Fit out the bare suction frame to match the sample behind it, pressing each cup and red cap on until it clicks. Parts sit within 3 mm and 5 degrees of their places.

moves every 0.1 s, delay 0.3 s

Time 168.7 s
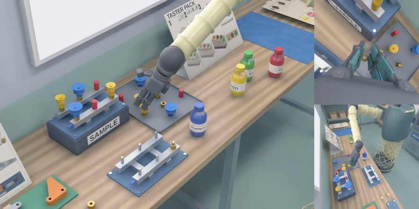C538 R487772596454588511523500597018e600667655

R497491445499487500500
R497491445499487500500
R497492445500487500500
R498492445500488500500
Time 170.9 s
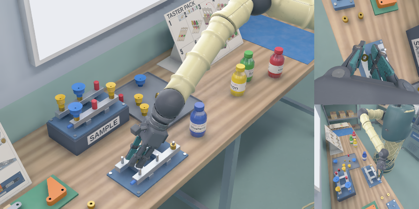C538 R483771521455588488474500597018e581676614

R500507500
R500510500
R500513500
R500514500
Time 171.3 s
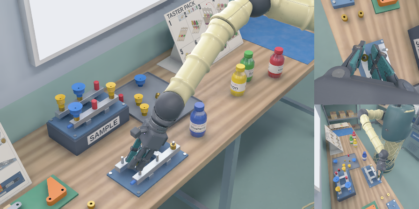C538 R483773521455588488474500597018e581678614

R500511500
R500508500
R499505500
R500503500
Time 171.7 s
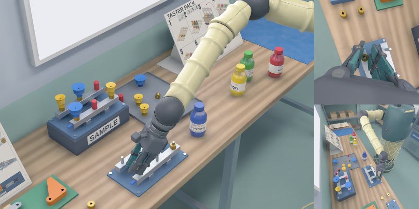C538 R483778521455588488474500597018e580680613

hold
hold
R500501500500500500516
R500500500
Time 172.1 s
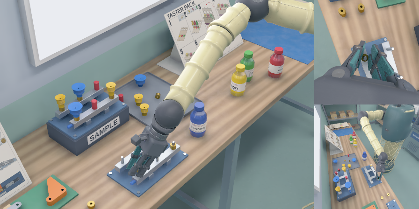C538 R483781521455588488474500597018e580682613

hold
hold
hold
hold
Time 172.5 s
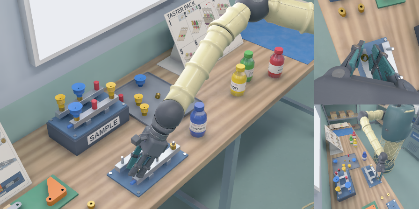C538 R483781521455588488474500597032e580682613

hold
R500488500
R500476502
R502466511500502500500
R504464522501506500516
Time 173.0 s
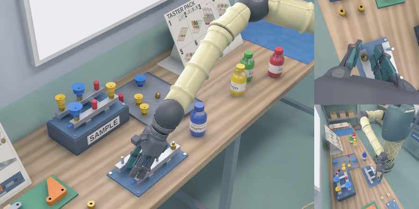C538 R483781521455588488474500597035e580682613

R504472533502512501500
R505485540502516502500
R505495541502518503500
R505499541503519503500
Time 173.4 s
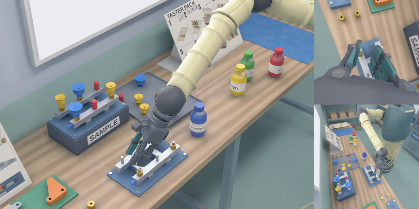C538 R484768526454588490478499598035e583673617

R505501538503519502500
R505501537503519502500
R504502537503520502500
R505502535503520502500
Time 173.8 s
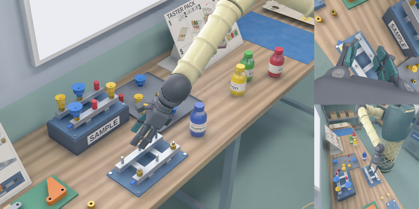C538 R486764544450586505504496600051e587663622

R505503534503519502500e503491496
R505502533503519503500
R505502533503519503500
R504502532503519502500
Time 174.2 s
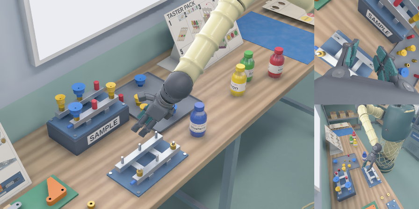C538 R488765559451584523532493594051e589659623

R504502532502519502500
R505502532503519502500
R505502532503519502500
R505502532503519503500
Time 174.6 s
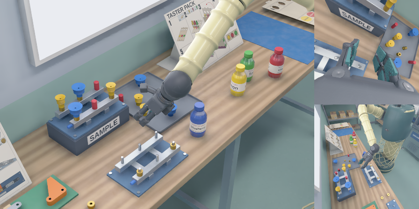C538 R490766574456581539558492581051e590657622

R505502532503519503500
R505501532503519502500
R505501533503519502500
R505502533502519503500
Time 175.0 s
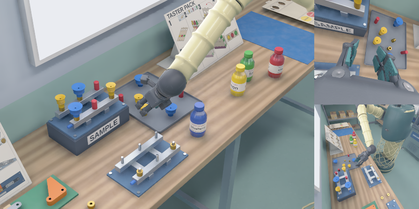C538 R492767588466578552579493561051e590657623

R506503534502519503500
R506503535503519502500
R506502536503519502500
R505502537503519502500
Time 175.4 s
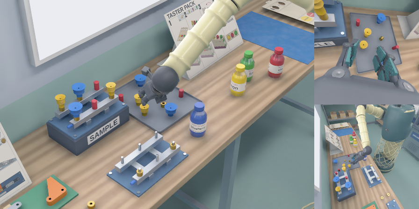C538 R495767603480575563593494536051e590659624

R506503540503519503500
R507505541502518503500
R507508543502514502500
R506510542502510501500
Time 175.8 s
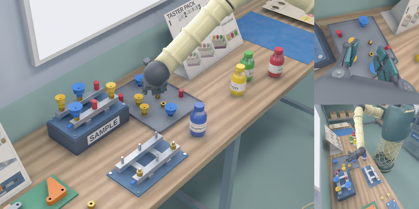C538 R497769619497573569600497508051e589663627

R505516532501505500500
R503518521500502500500
R501516509
R500511503
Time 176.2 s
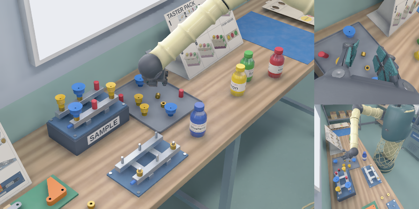C538 R500772637510571570599500486051e589668634

R500506500
hold
hold
hold
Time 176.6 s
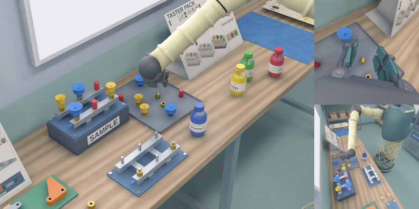C538 R501779643512571570599500484051e589672637

hold
R500503500500497500484
R501508500500494500500
R501511500500493500500
R500512501500493500500
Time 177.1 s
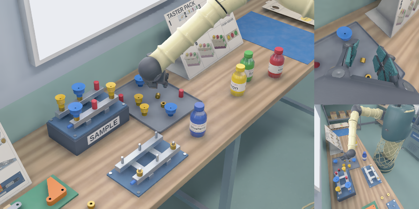C538 R501780643511571570599500484051e589673637

R500516501
R500518500
R500517500
R500515500
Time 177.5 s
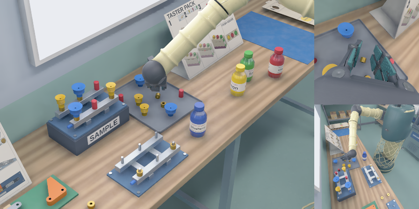C538 R501784643505571571600500494035e589673638

R500508500
hold
hold
R500500499500499500465
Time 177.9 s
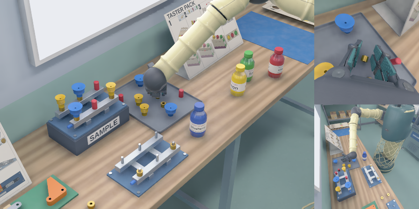C538 R501791644504571571600500494035e588678638

hold
hold
hold
hold
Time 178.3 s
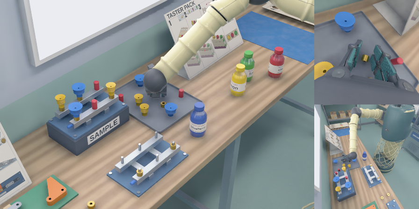C538 R501792643504571571600500495030e588678638

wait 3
R501494500
R501488500
R500482500
R500481500499500500500
R500488501494497500500
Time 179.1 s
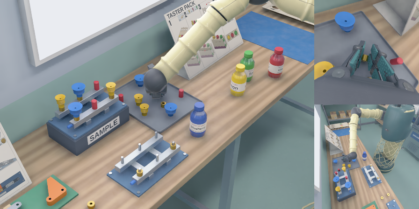C538 R501791643503571571600500495018e588677638

R500496502488493500500
R499500503484490500500
R499500503484490499500
R499501502484490498500
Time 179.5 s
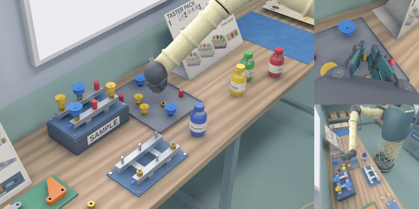C538 R501785644502573568600500497018e591672641

R498501502484490498500
R499501503484490498500
R499501503484490497500
R498501501485490497500
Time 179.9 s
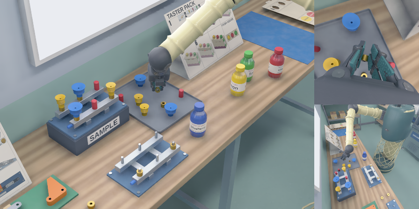C538 R500785645495587550599499512018e598671655

R497501501485490496500
R498502501485490495500
R498502502485490495500
R498502501485491494500
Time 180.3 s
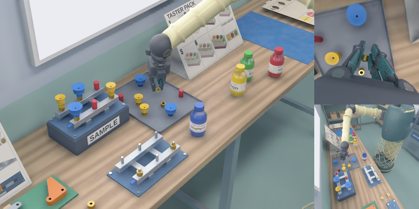C538 R500785646493596528596500527018e605676667

R497502501486491494500
R497502500486490494500
R498504499487491493500
R499511500492495495500
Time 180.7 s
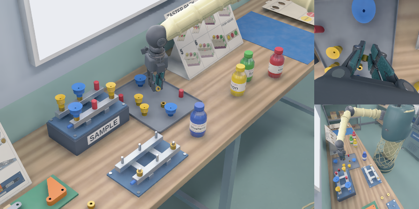C538 R499786647498600505591500541018e608685674

R499518500
R500517499
R501512499
hold
